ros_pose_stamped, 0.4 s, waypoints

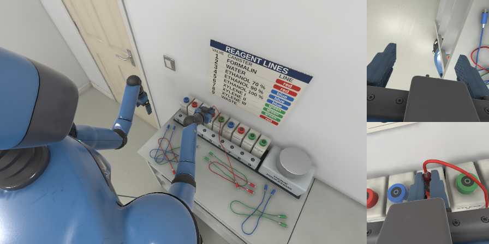R 710 59 195, 88 0 -47, 0 -100 0, 12. L 500 428 162, 0 0 -100, 0 -100 0, 94. Base. Camera 109 -276 1065, 41 39 -82, 62 -78 -6
right_pose: {position: {x: 0.7100, y: 0.0594, z: 0.1949}, orientation: {x: 0.857, y: 0.000, z: 0.515, w: 0.000}}
right_gripper: {position: 0.0116}
left_pose: {position: {x: 0.5000, y: 0.4275, z: 0.1616}, orientation: {x: 1.000, y: 0.000, z: 0.000, w: 0.000}}
left_gripper: {position: 0.0940}
base: {forward: 0.0000, left: 0.0000, turn_left: 0.000}

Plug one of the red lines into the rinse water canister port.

right_pose: {position: {x: 0.7098, y: 0.0596, z: 0.1744}, orientation: {x: 0.860, y: 0.001, z: 0.510, w: 0.002}}
right_gripper: {position: 0.0002}
left_pose: {position: {x: 0.4998, y: 0.4275, z: 0.1617}, orientation: {x: 1.000, y: 0.000, z: 0.000, w: 0.000}}
base: {forward: -0.0001, left: -0.0001, turn_left: 0.000}
